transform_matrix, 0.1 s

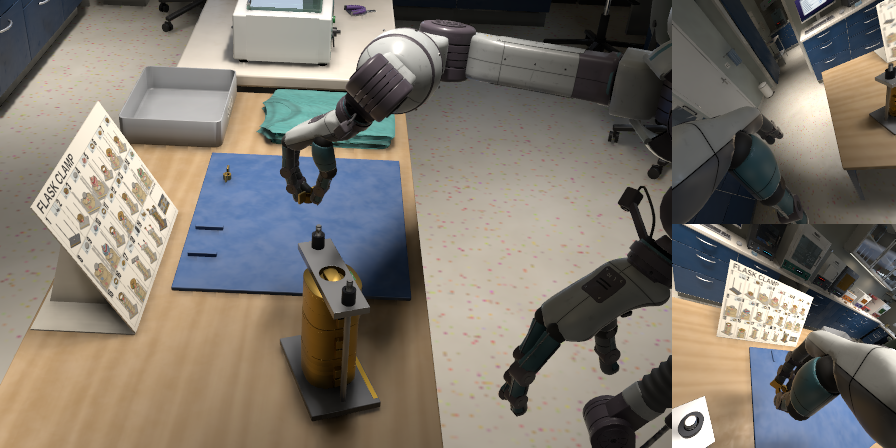R 785 -49 253, 0 1 -100, 82 -58 -1, 9, tips 22 41 153, 34 70 154, 8 71 154. L 476 491 322, 1 0 -100, -92 -39 -1, 119, tips 22 14 152, 30 -130 154, 6 -130 154. Base. Camera 792 1243 1019, -4 -84 -54, -100 2 4
right matrix: 0.578 0.816 0.004 0.785 0.816 -0.578 0.014 -0.049 0.014 -0.005 -1.000 0.253; gripper: 0.009; thumb: 0.022 0.041 0.153; index: 0.034 0.070 0.154; middle: 0.008 0.071 0.154
left matrix: 0.388 -0.922 0.006 0.476 -0.922 -0.388 0.000 0.491 0.002 -0.005 -1.000 0.322; gripper: 0.119; thumb: 0.022 0.014 0.152; index: 0.030 -0.130 0.154; middle: 0.006 -0.130 0.154
base: 0.000 0.000 0.000

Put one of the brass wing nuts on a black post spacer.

right matrix: 0.667 0.745 0.002 0.778 0.745 -0.667 0.005 0.003 0.005 -0.002 -1.000 0.285; gripper: 0.000; thumb: 0.023 0.056 0.148; index: 0.032 0.063 0.151; middle: 0.008 0.064 0.151
left matrix: 0.388 -0.922 0.008 0.475 -0.922 -0.388 -0.002 0.491 0.005 -0.007 -1.000 0.322
